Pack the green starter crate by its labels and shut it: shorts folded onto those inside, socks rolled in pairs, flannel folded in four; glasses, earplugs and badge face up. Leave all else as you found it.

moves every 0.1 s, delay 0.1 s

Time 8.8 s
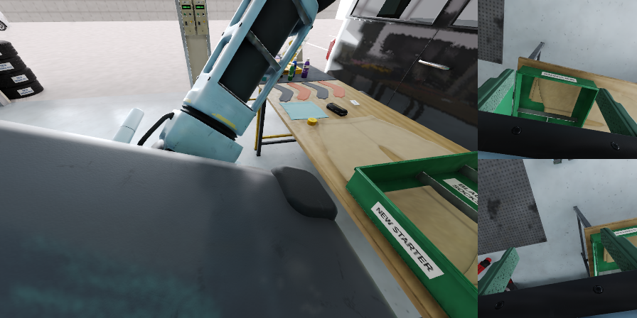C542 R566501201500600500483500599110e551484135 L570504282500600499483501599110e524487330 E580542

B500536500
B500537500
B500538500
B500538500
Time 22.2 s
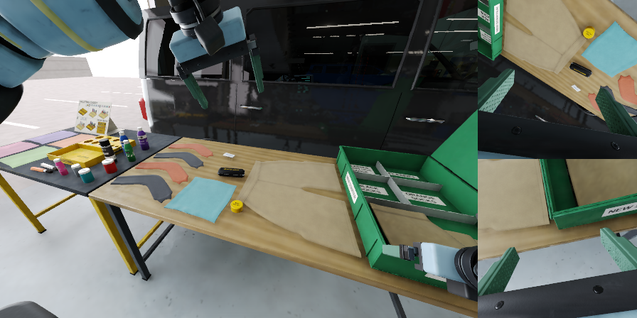C529 R599592306521577561595500468110e632583218 L497514345530582549405530508110e415504303 E519529

L506489528516495485500e489516506
L506485526517496485500e488516505
L505483523517497484500e488517505
L504479520518499483500e489518505
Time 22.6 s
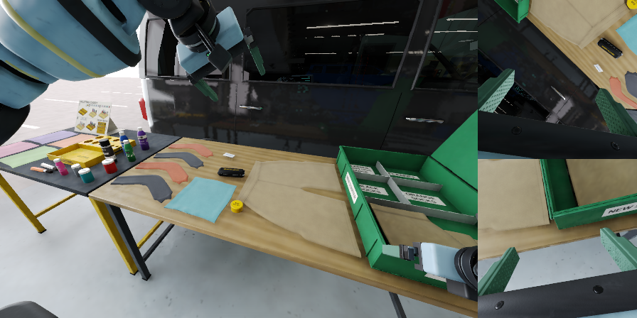C529 R599592306521577561595500468110e632583218 L499509357542559569414549510110e411511305 E519529

L503476517519500483500e487519504
L503474513520502485500e488518503
L503472507521504486500e488517502
L503473502522505487500e489520503
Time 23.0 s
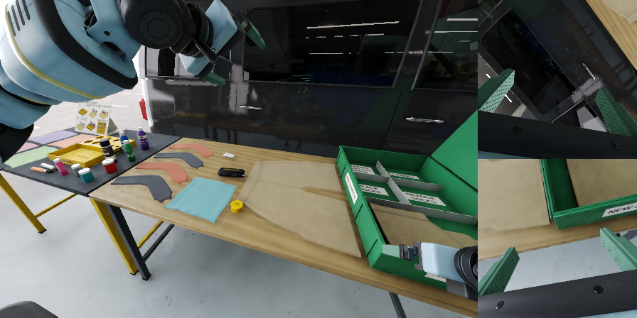C529 R599593306521577561595500468110e632583218 L501498364553525581427563528110e406519307 E519529

L504471496523507489500
L505473491524509492500
L506474485526510494500
L508478479528510497500
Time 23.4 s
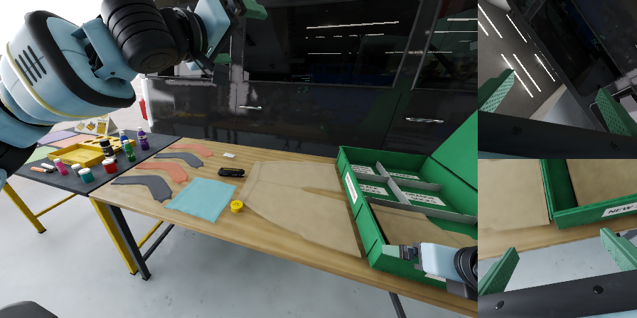C529 R599593306521577561595500468110e632583218 L503485362564488576441557558110e401527308 E519529

L510483475529510500500
L511488470531510502500
L511495466532509505500e497518502
L512502463532508507500e497515501
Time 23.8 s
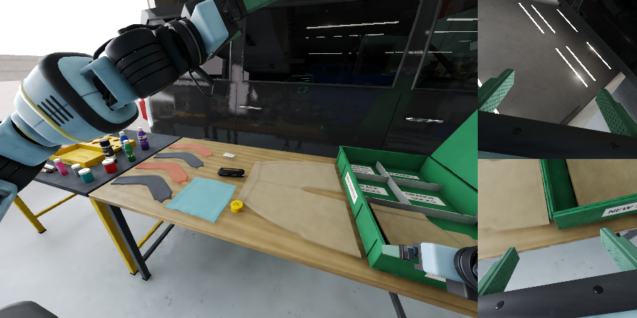C529 R599593306521577561595500468110e632583218 L507479350574460553452523584110e399535309 E519529

L513508461533508508500e499517502
L514515461534508510500
L513523463533506512500
L512530464533505512500
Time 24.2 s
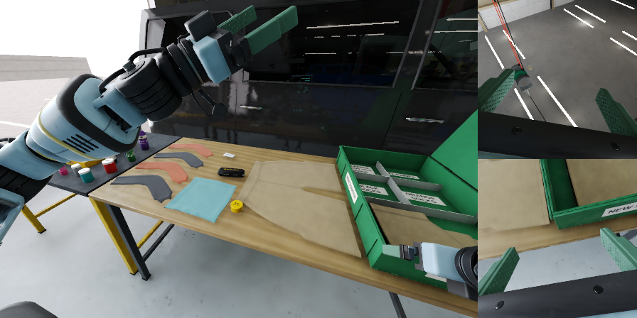C529 R599592306521577561595500468110e632583218 L513483332586453521462472588110e398542310 E519529

L510536466533505513500
L510543470532505514500e499518500
L508548474532504515500e500520500
L507553480531503516500e499518499
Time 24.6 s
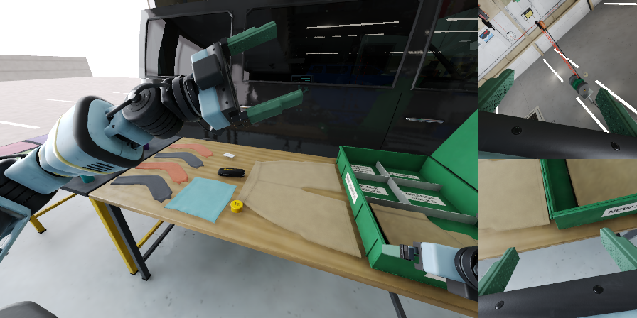C529 R599592306521576561595500468110e632583218 L518501318595469495479426564110e398550310 E519529

L504555485530502516500e498517498
L501557490529502517500e499517498
L499558496528501518500e499516498
L497557501527500518500e498515497
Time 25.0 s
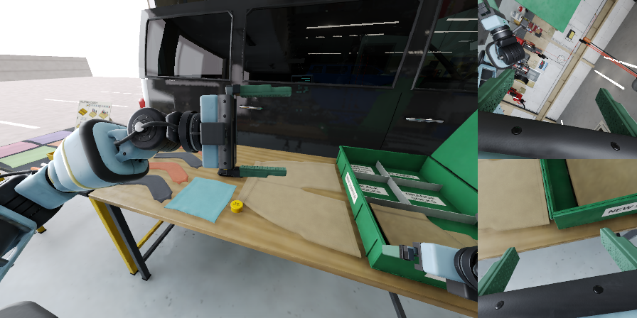C529 R599593306521577561595500468110e632583218 L519526312599499484503403524110e397558309 E519529

L494557507525499518500e499514497
L491556512524498519500e497514496
L488552515523498519500e499513497
L485547518522497519500e498512496
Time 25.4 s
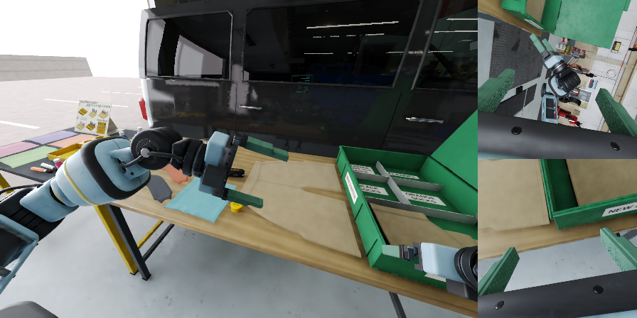C529 R599593306521577561595500468110e632583218 L516550316594532492531406487110e396565308 E519529

L482546520520496518500e497512495
L480541522519496518500e497511495
L478538523517496518500e498511496
L477533523516495518500e498510496
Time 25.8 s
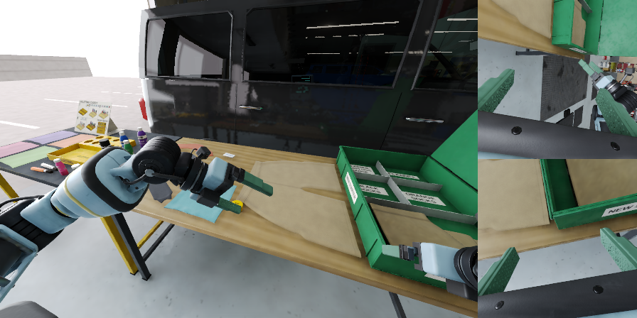C529 R599593306521577561595500468110e632583218 L508570325582557510556426463110e395570306 E519529

L476530523514494517500e498510496
L474525522514494516500e498509495
L474522521512494515500e498509495
L474518520511493514500e498508496
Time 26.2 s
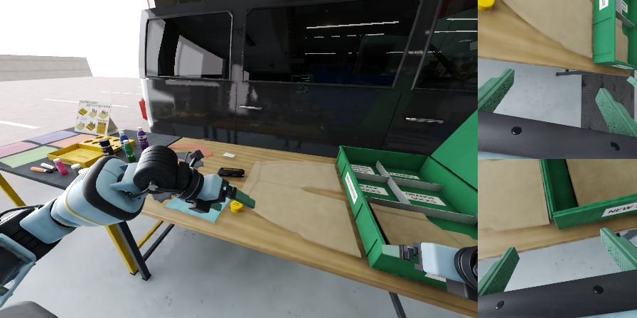C529 R599593306521577561595500468110e632583218 L497582335563571530575452456110e394575303 E519529

L475516518510493514500e499507497
L475513516509494513500e499507496
L476510514508494512500e499506496
L478509512507494511500e499506497
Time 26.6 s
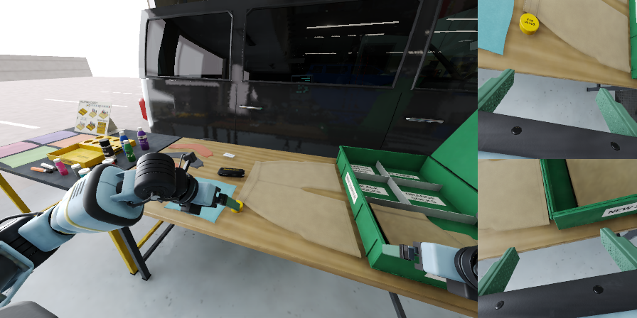C529 R599592306521576561595500468110e632583218 L485589342545577546587475458110e393578302 E519529

L480507510506495509500e499505497
L482505509505495508500e499504497
L483504508504495507500e499504498
L486503506504496506500e500503498
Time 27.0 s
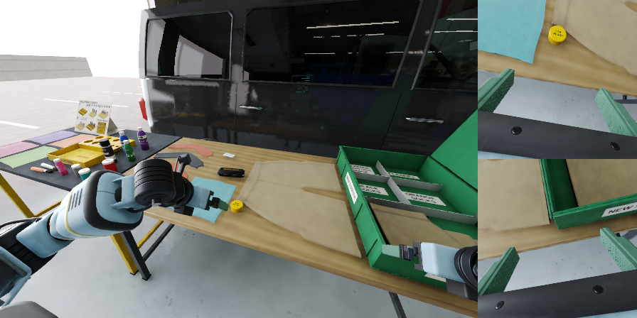C529 R599592306521576561595500468110e632583218 L477591347530577556593490464110e392580300 E519529

L488503504503497506500e500503498
L491501504502498504500e500502499
L494502503502498503500
L496500502
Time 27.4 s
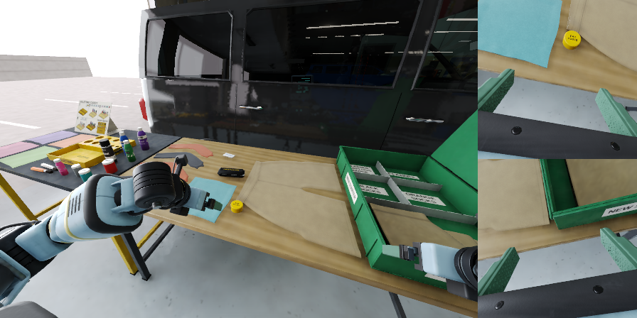C529 R599593306521577561595500468110e632583218 L472593349522577560594499467110e392581299 E519529

L498499500
hold
hold
hold
E494510
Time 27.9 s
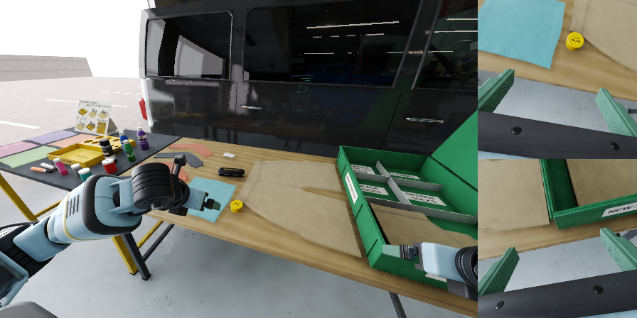C529 R599592306521577561595500468110e632583218 L471592349521576561595500468110e391581299 E519529

E478535
E457567
E442591
E438596
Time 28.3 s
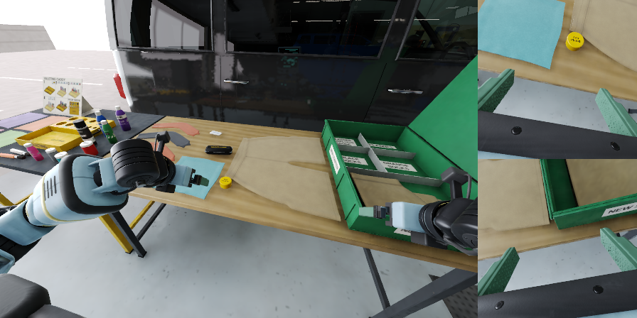C539 R590588317514577563598500479110e632579233 L458588346514576563598500478110e384577288 E512539

E449579
hold
hold
hold
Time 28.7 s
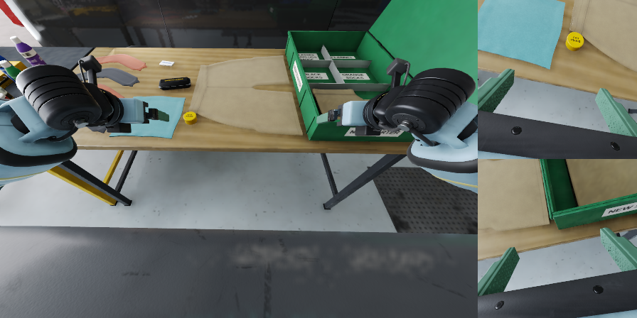C557 R570582338501577564600500499110e628573264 L435582339501576564600500498110e374571267 E501557

hold
hold
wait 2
L495505490495495498496
L491510480491490495493
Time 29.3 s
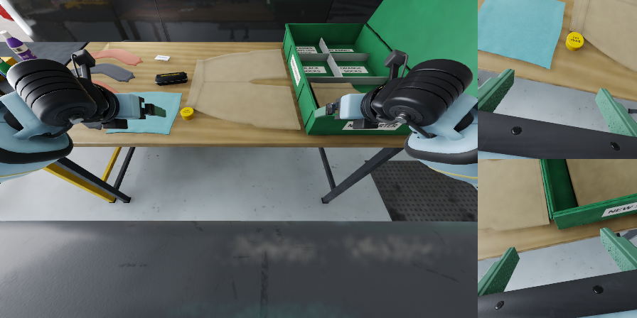C558 R569582338501577564600500499110e628573265 L434582338500577564600499500108e374571266 E500558

L489512476490488493500
L489512476490488493496
L489511476490488494500
L490512476489488494496
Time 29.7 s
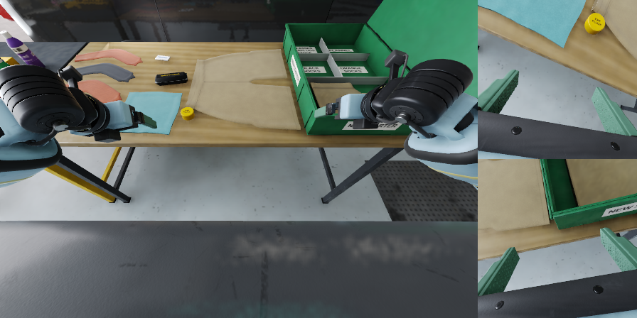C558 R569582338501577564600500499110e628573265 L429587328498586551598491519099e372571262 E500558

L489512476489489493500
L490512476490489493497
L490511476490488494500
L490511476490488494496
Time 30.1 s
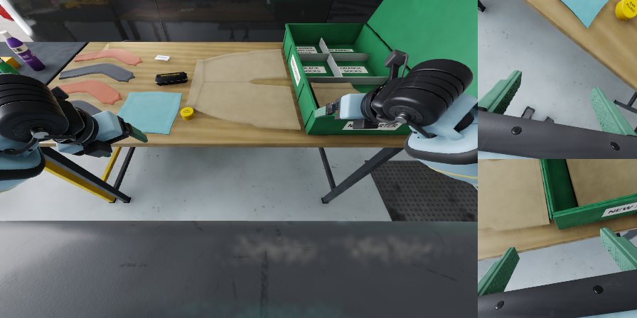C558 R569582338500577564600500499110e628573265 L425592317500593537591485538092e368570256 E500558

L490511476490489493500
L490511476489489493496
L490511476489489494500
L491511476490488494497
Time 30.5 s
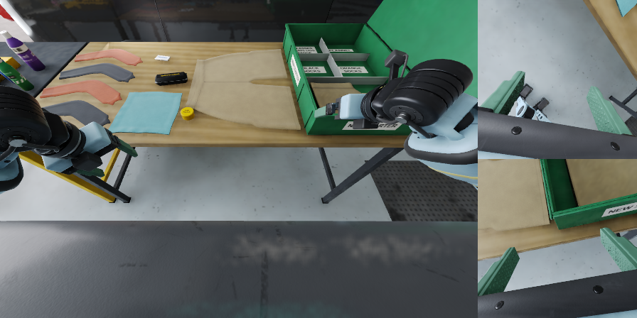C558 R569582338500577564600500499110e628573265 L420597307504597523582484555084e363567247 E500558

L491511476490488493500
L491511476490489493496
L490511476489489493500
L491510476489488493496
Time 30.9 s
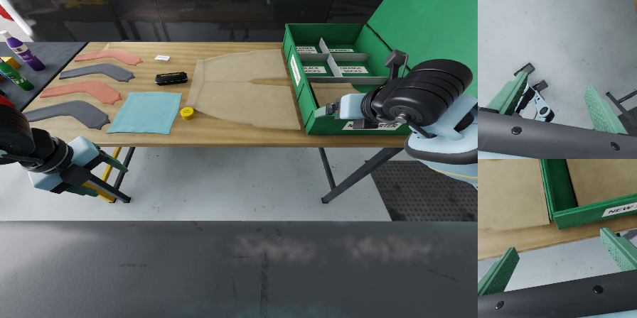C558 R569582338500577564600500499110e628573265 L417602296511599509569486571077e358558237 E500558

L492509477490488493500
L492510476490489493497
L492510476490489494500
L491509477490489494496e503462492
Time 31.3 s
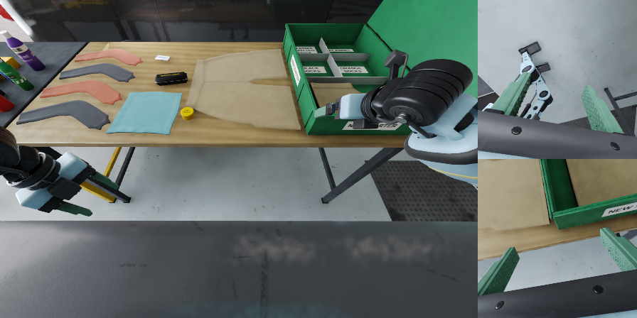C558 R569582338501577564600500499110e628573265 L413607286521598496554492584070e355537230 E500558

L491509477490489493500
L492508479490489493500
L495505487494493496500
L498501496498498499500
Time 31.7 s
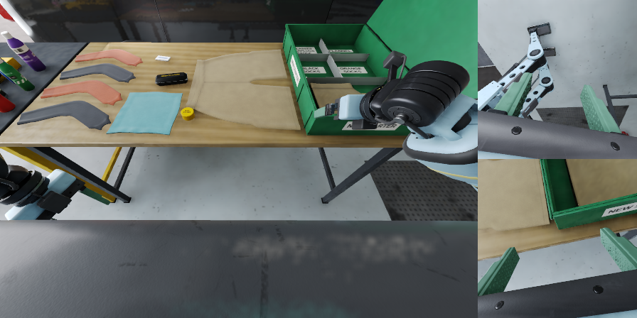C558 R569583339501577564600500499110e628573265 L409611277532594487538500592066e356523227 E500558

hold
hold
L503496499497504495511
L507492498494507490522
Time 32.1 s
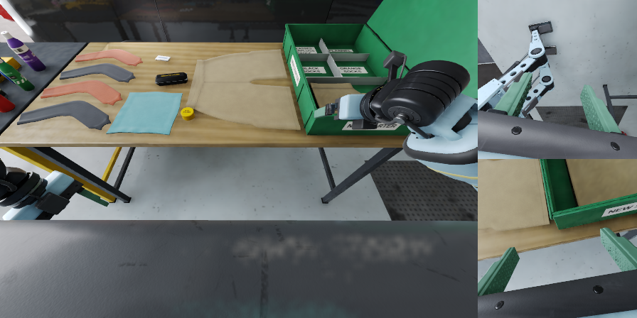C558 R569582339501577564600500499110e628573265 L409611276532593486539501592066e357522226 E500558

L508490498493508487500
L508489497493508487517
L508489497493508487500
L508490497493508487511
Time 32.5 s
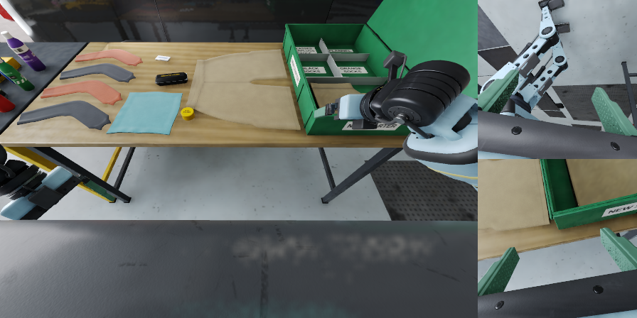C558 R569582339501577564600500499110e628573265 L413606275547584472550502587099e355529227 E500558

L508490497493508488500
L507490498494507489500
L504494499496504493500
hold
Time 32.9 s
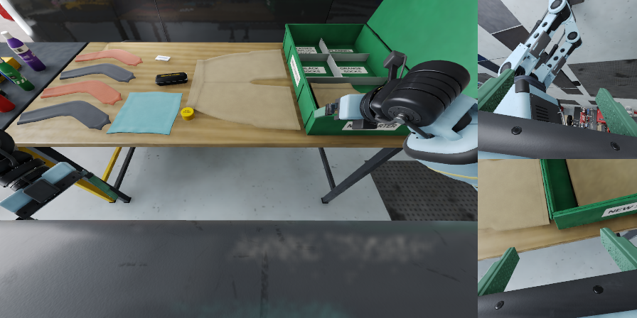C558 R569582339501577564600500499110e628573265 L416602274557571459559500581110e355539229 E500558

hold
hold
R498502495498496498500 L504500503503507499500
R496505490496492496495 L508500507505513498495
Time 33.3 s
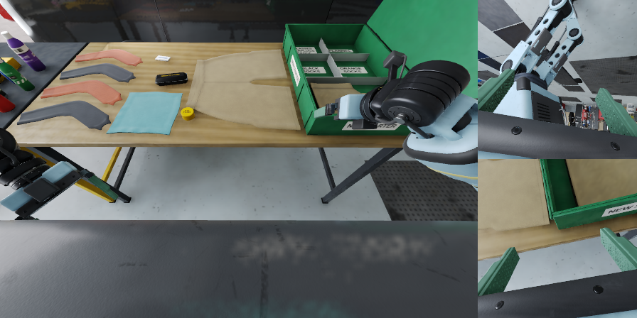C558 R569583339500577564600499500110e628573265 L416602274557571458560500580110e355541230 E500558

R496505489495490496500 L510501509506515498500
R496505489495490496493 L509501508507515498495
R495505489495491496500 L510501508507516498500
R495505488495491495497 L510500508506515498500
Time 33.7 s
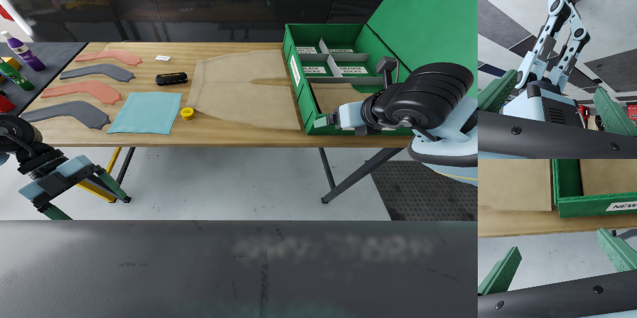C558 R567585333497581558599493515103e629571264 L420602278549573453577490563102e357556235 E500558

R495505488495490495500 L510501508506515498500
R496505489495490496500 L510501508506515498495e510518520
R496506489495491496500 L510500509507515498500e509511521
R496505488496491495495 L509500509507515498500e508506520
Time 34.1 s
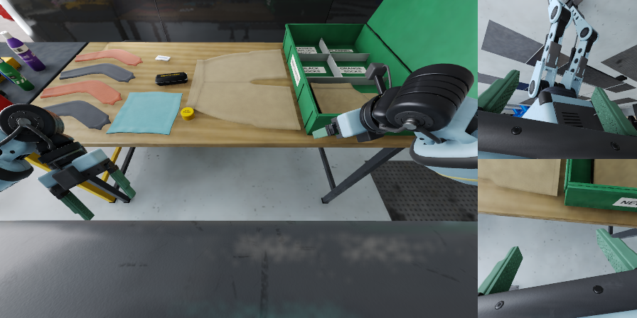C558 R565587328495586551595488530100e630570264 L425602281539577449589483543097e362567243 E500558

R496504488496490495500 L509500509506515498500e508503520
R496505489495490496500 L510501508506515498496e508502519
R496506489495491496500 L510501509507515498500e508500519
R496505488495491496495 L510501509507515498497e508499519
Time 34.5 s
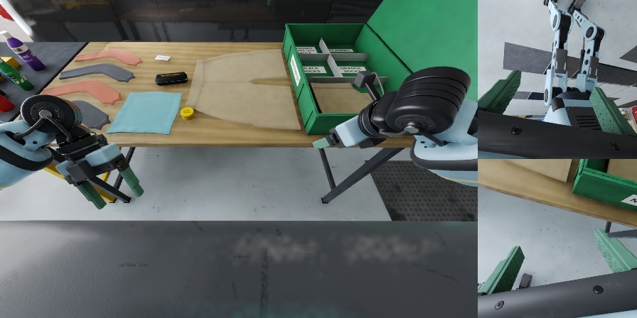C558 R563589323494589545588484544095e630570264 L429602285530581449595477519093e366569252 E500558

R496505488495491495500 L510501509506515498500e508498519
R496505488495491495500 L509500509506515498500e508496518
R496505489495490496500 L509500509506516498500e508495517
R496505489495490496495 L510501509507515498495e508495517
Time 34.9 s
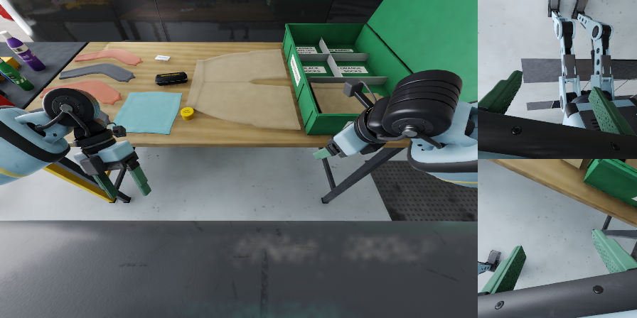C558 R562591318495593537580481557090e629569265 L433602289520585451596473494090e369568260 E500558

R496505488495491496500 L510501510507515498500e507494516
R496505488495491495500e500495504 L510501510506515498500e507493516
R496504489496490495500e502488505 L510500510506515497500e508492515
R496505488495490496495e502488504 L510501509506515497495e507492514
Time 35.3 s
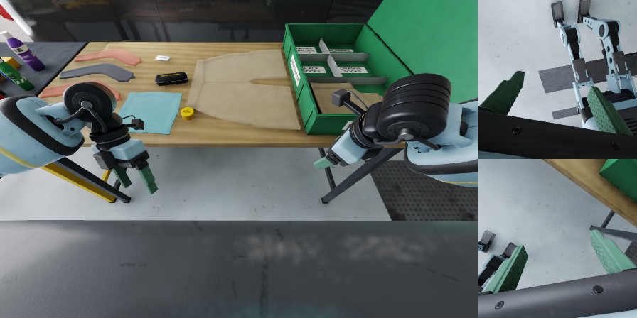C558 R560594313497595530569481570085e628568267 L437603293512589455591472469085e373565268 E500558

R497505488495491496500e500493505 L510500510507515498500e507491514
R497505489495491496500e499494505 L510500510507515498500e507490514
R497505488495491495500e498495506 L510501510506515498500e508490513
R497504489496491495495e498493506 L510500510506515498495e508490512
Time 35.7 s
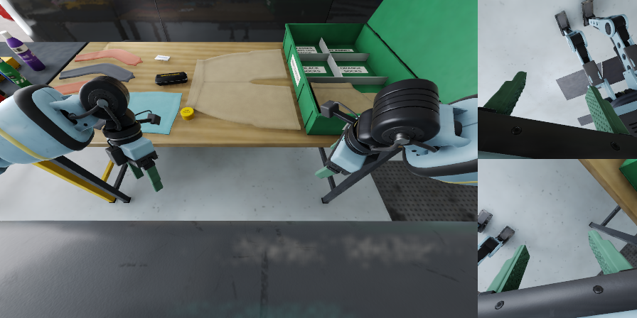C558 R559596308499597522557482580080e629564269 L442603297505592462580473446080e376561274 E500558

R496505489495490496500e498491506 L510500510507515498500e508494511
R496504488495490496500e498490507 L510500510507515498500e509498510
R496504488495491496500e496493508 L511501510506515498500
R497505488495491495495e496494508 L511501510506515497495
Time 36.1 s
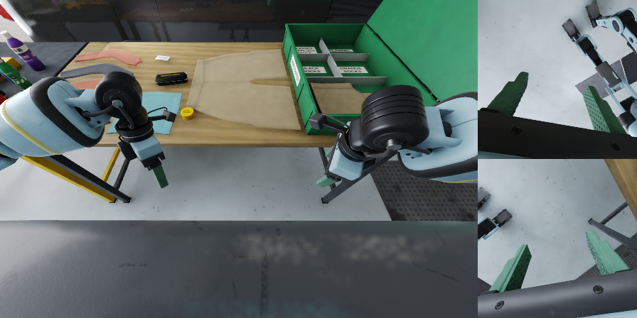C558 R557598302503599516543484589075e628561272 L446603302500596471564477427075e380559279 E500558

R497505489495491495500e496492508 L511500511507515497500e507494509
R497504489495490496500e496489508 L511500511507515498500e507489509
R497504489495490496500e496489508 L511500510506515498500e507492509
R497504488495491496495e495489509 L511500510506515498495
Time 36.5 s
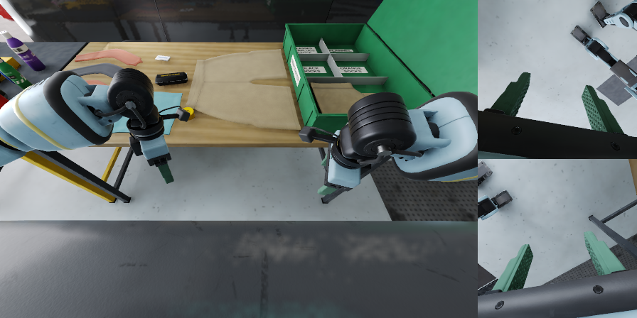C558 R556600297509599509529489595070e626557275 L451604307498598480544483412070e384557284 E500558

R496504489496491496500e495489509 L511500510506515498500
R496504489496491495500e492489511 L511500510507515498500
R497504489495491495500e491493510 L511500511507515497500
R497504489495490496495e492494509 L511501510506516497495
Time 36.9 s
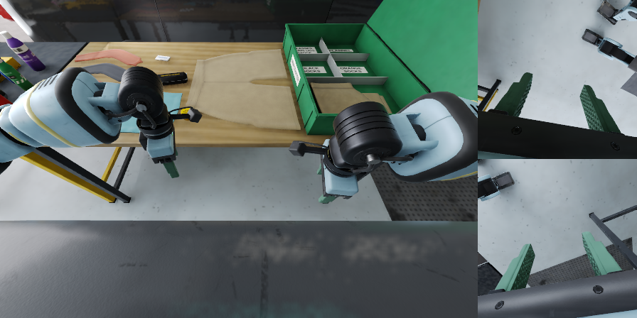C558 R554602292515599504515493599065e623552280 L456604311497600491522491403065e387556287 E500558

R497504489495490496500e491491510 L511501510506515498500
R497504489495491496500e490490511 L511500510506514498500
R499502494497495497500e495493506 L507499506504509499500
R500501498e498498502
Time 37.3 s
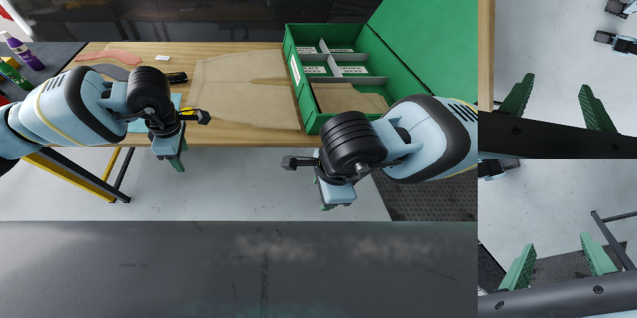C558 R553603288521598500501500600060e619549284 L461603315500600500500500400060e390556289 E500558

hold
hold
hold
B506500500
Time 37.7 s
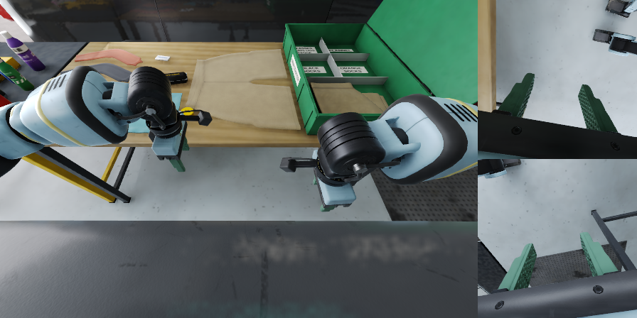C558 R553604287521598499501500600060e619548285 L461603316499600500500500400060e390556289 E500558

B516500500
B527500499
B537500499
B546500499
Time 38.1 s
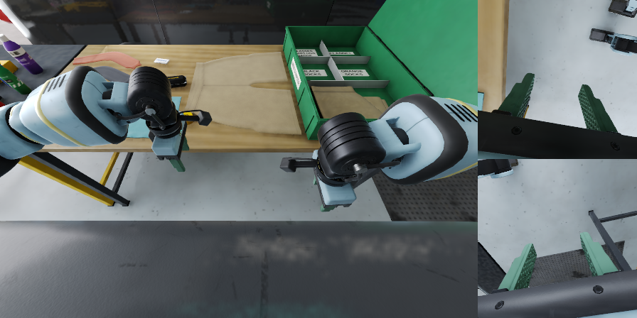C558 R553603288521598500501500600060e619548283 L461603316499600500500500400060e390556287 E500558

B554500498
B560500498
B563500498
B566500499
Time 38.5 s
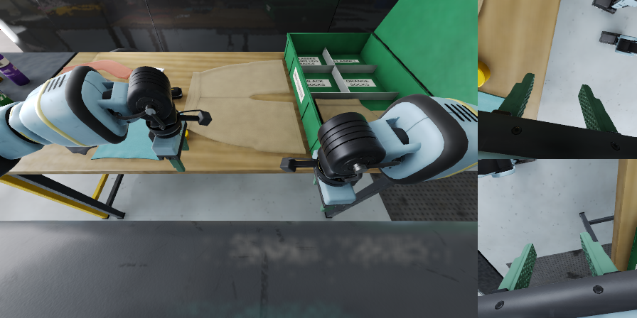C558 R553603288521598500501500600060e619548281 L461603316499600500500500400060e390556285 E500558

B565500498
B563500498
B559500498
B553500499
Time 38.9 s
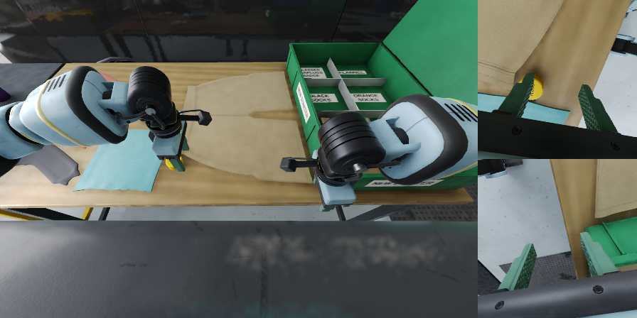C558 R553604287521598499501501600060e619548281 L461604315499600500500500400060e390556285 E500558

B546499499
B537499499
B528500499
B517500500
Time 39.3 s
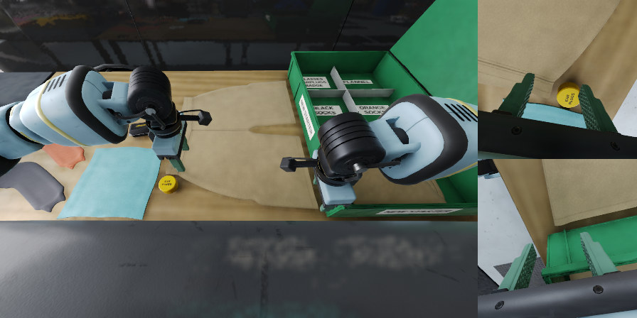C558 R553604287521598499501501600060e619548282 L461604315499600500500500400060e390555287 E500558

hold
L500499498
hold
hold
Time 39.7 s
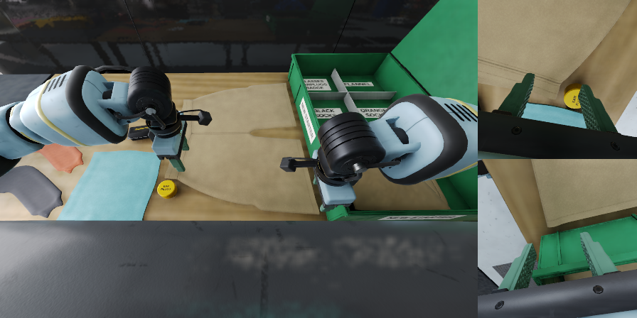C558 R553603288521598499501500600060e619548285 L461603316499600500500500400060e390556289 E500558

hold
hold
hold
R500502499 L500502499
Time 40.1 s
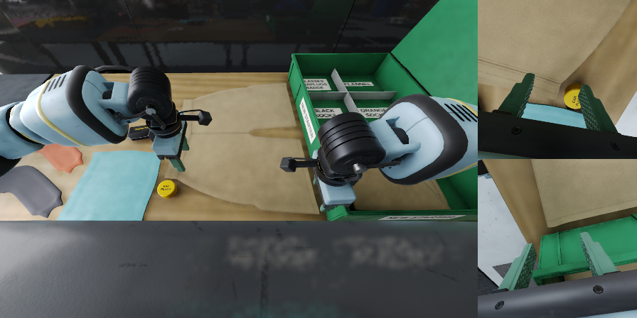C558 R553604287521598499501501600060e619548284 L461604316499600500500500400060e390556289 E500558

R500511500 L498511497
R500522500500499500500 L496522495
R499527499 L495526494500499500500
R499526498 L495526494
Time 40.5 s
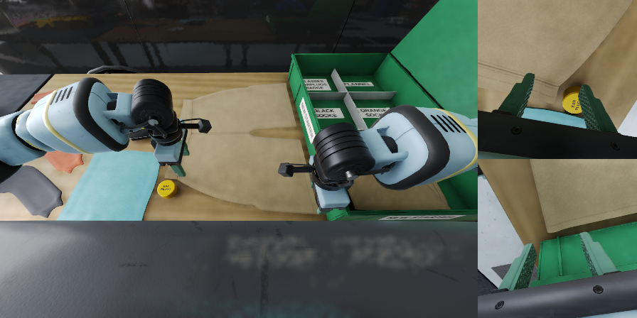C558 R553610287521598499500501600060e619551284 L460610314499600500500500400060e389558287 E500558

R500526498501499500500 L496526494500499499500
R500526499 L496526494
R500525500 L497525496
R500523500 L498524498
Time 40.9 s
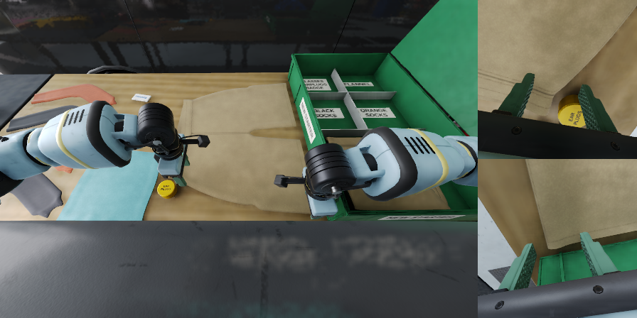C558 R553622287521598500499500600060e618558283 L458621312500600500501500400060e387563284 E500558

R500514500 L499516499
R500507500 L500508500
R500504500 L500504500
R500504499 L501503500
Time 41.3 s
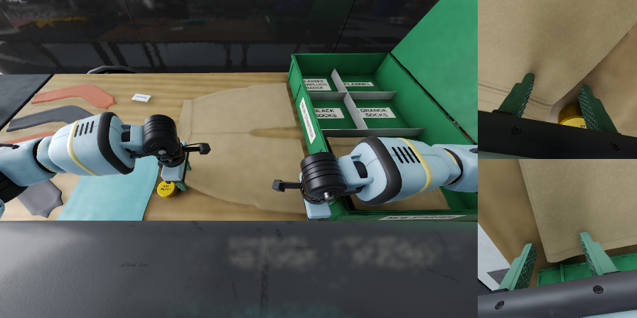C558 R553627287521598500499500600060e618561282 L457628311500600500501500400060e387567283 E500558

L500502500
hold
R500502500 L500501500
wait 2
R500504500 L500502500
R500505500 L500504500
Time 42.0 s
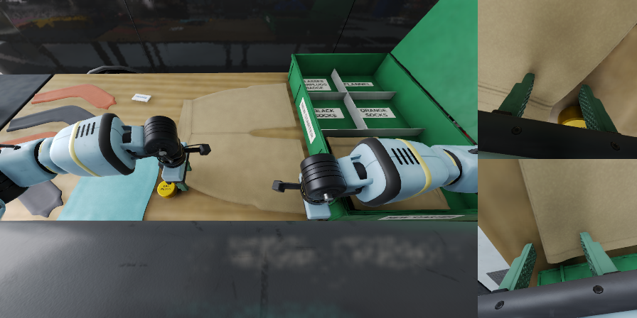C558 R553627287521598501499499600060e618562282 L457628311500600500501500400060e387567283 E500558

hold
hold
R500503501498500500491 L500502502499500500490
R500502503498500500482 L500502504499500500482
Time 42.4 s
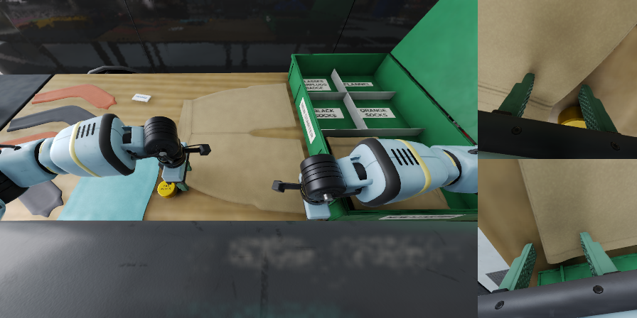C558 R553628287521598502499498600059e617562283 L457628312500600501501501400060e387567283 E500558

R500502504 L500502504
R500502503499500500490 L500501503499500500490
R500502504499500500490 L500502504
R501502504499500500492 L500502504499500500491
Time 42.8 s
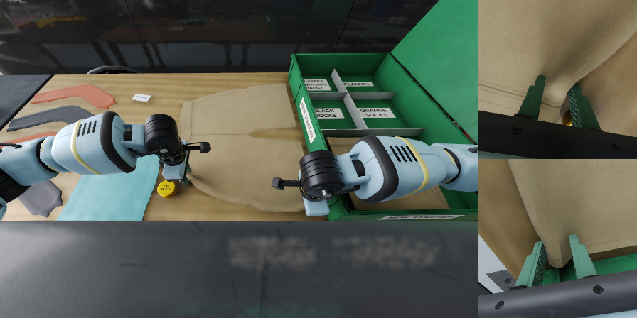C558 R553627289521598501499499600031e617562283 L458628313500600501501501400032e387567283 E500558

R501502505 L500502505
R501502504499500500491 L500502504499500500492
R501502504e499496502 L499502505
R501502504499500500492 L499502505500500500492
